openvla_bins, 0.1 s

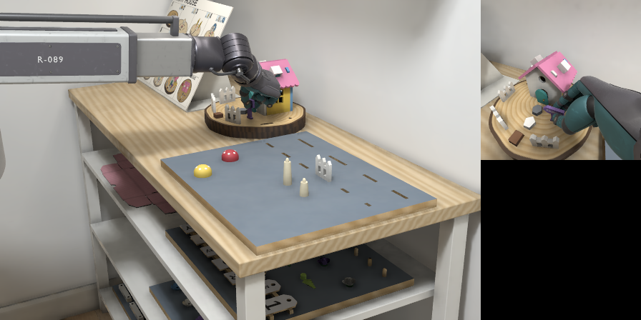R 28 -137 1560, -25 59 77, 86 -23 45, 4, tips 14 36 122, 24 56 121, 7 55 124, -8 29 65, -17 31 57. Base. Camera 505, -3 -93 -36

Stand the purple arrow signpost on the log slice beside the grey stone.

128 127 127 128 128 128 11 128 128 128 128 128 128 128 129 128 128 128 128 128 128 128 128 128 128
